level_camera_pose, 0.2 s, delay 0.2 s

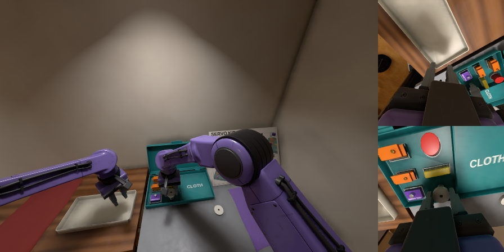R -87 571 388, 1 100 0, 99 -1 14, 41. L -289 515 321, 0 100 0, 60 0 80, 29. Base. Camera 1427, 0 47 88, 100 0 0
R478643347501600500599499514041 L428629330500600500560500580029 B500500500

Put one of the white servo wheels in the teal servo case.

R478649347501600500599499514001
